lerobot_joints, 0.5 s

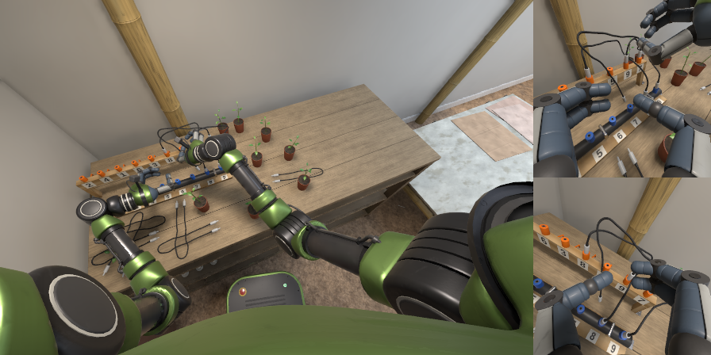R joints -35 25 85 35 -66 43, 654 233 1100, 80 47 -38, 60 -67 43, 22, tips 0 -20 130, 12 19 131, -12 19 131. L joints 39 2 101 78 -108 16, 554 319 1060, 88 -40 -27, -43 -90 -8, 27, tips 0 23 130, 12 -22 131, -12 -22 130. Torso joints 718. Base. Camera 101 -6 1707, 50 -7 -86, -13 -99 0
{"right_j1.pos": -34.5, "right_j2.pos": 25.2, "right_j3.pos": 84.7, "right_j4.pos": 35.1, "right_j5.pos": -66.3, "right_j6.pos": 43.1, "right_grip.pos": 17, "right_thumb_x.pos": 0.0, "right_thumb_y.pos": -20.2, "right_thumb_z.pos": 129.8, "right_index_x.pos": 11.5, "right_index_y.pos": 19.0, "right_index_z.pos": 130.7, "right_middle_x.pos": -11.5, "right_middle_y.pos": 18.8, "right_middle_z.pos": 130.6, "left_j1.pos": 39.2, "left_j2.pos": 2.3, "left_j3.pos": 100.8, "left_j4.pos": 78.3, "left_j5.pos": -107.8, "left_j6.pos": 15.9, "left_grip.pos": 22, "left_thumb_x.pos": 0.0, "left_thumb_y.pos": 22.7, "left_thumb_z.pos": 129.5, "left_index_x.pos": 11.5, "left_index_y.pos": -21.7, "left_index_z.pos": 130.9, "left_middle_x.pos": -11.5, "left_middle_y.pos": -21.5, "left_middle_z.pos": 130.4, "t1.pos": 717.7, "forward.pos": 0.0, "left.pos": 0.0, "turn_left.pos": 0.0}

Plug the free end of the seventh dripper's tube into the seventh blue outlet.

{"right_j1.pos": -38.9, "right_j2.pos": 34.5, "right_j3.pos": 64.1, "right_j4.pos": 33.1, "right_j5.pos": -56.9, "right_j6.pos": 42.0, "right_grip.pos": 17, "right_thumb_x.pos": 0.0, "right_thumb_y.pos": -20.4, "right_thumb_z.pos": 130.0, "right_index_x.pos": 11.5, "right_index_y.pos": 19.2, "right_index_z.pos": 131.1, "right_middle_x.pos": -11.5, "right_middle_y.pos": 19.3, "right_middle_z.pos": 130.8, "left_j1.pos": 45.3, "left_j2.pos": -5.8, "left_j3.pos": 108.5, "left_j4.pos": 77.4, "left_j5.pos": -104.9, "left_j6.pos": 22.4, "left_grip.pos": 22, "left_thumb_x.pos": 0.0, "left_thumb_y.pos": 23.1, "left_thumb_z.pos": 129.4, "left_index_x.pos": 11.5, "left_index_y.pos": -21.8, "left_index_z.pos": 130.9, "left_middle_x.pos": -11.5, "left_middle_y.pos": -21.6, "left_middle_z.pos": 130.3, "t1.pos": 717.8, "forward.pos": 0.0, "left.pos": 0.0, "turn_left.pos": 0.0}
